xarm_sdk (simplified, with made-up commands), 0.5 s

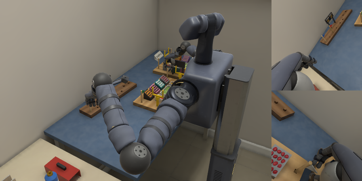R 468 -569 109, 5 -2 -100, 100 -2 5, 17, tips 15 31 124, 24 63 125, 6 63 125, -10 41 65, -22 39 59. L 380 329 322, 0 0 -100, -87 50 0, 96, tips 15 9 124, 21 -103 125, 4 -103 125, -12 -104 122, -27 -99 105. Base. Camera -245 1009 976, 46 -71 -53, -85 -52 -3
right.set_servo_cartesian([468.0, -569.1, 108.6, 177.1, 1.0, 88.6])
right.set_gripper_position(153)
right.move_thumb(15.1, 30.6, 124.2)
right.move_index(23.6, 62.6, 125.0)
right.move_middle(6.5, 63.1, 125.0)
right.move_ring(-9.6, 41.1, 64.5)
right.move_little(-21.6, 39.4, 58.7)
left.set_servo_cartesian([380.3, 329.4, 322.5, -179.9, 0.0, -119.8])
left.set_gripper_position(850)
left.move_thumb(14.6, 9.5, 123.8)
left.move_index(20.9, -103.2, 125.1)
left.move_middle(4.2, -103.2, 125.2)
left.move_ring(-12.2, -103.8, 121.5)
left.move_little(-27.4, -99.0, 105.1)
base.move(0.0, 0.0, 0.0)

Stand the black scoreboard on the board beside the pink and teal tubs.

right.set_servo_cartesian([482.9, -546.1, 157.9, 177.1, 1.0, 88.6])
right.set_gripper_position(226)
right.move_thumb(15.1, 26.6, 124.2)
right.move_index(23.6, 67.6, 125.0)
right.move_middle(6.5, 67.1, 125.0)
right.move_ring(-9.6, 40.0, 65.5)
right.move_little(-21.4, 39.4, 58.4)
left.set_servo_cartesian([380.3, 329.4, 322.4, -179.9, 0.0, -119.8])
left.move_thumb(14.6, 9.6, 124.2)
left.move_index(20.9, -103.1, 125.3)
left.move_middle(4.2, -103.4, 125.2)
left.move_ring(-12.2, -103.3, 121.5)
left.move_little(-27.5, -101.9, 103.5)
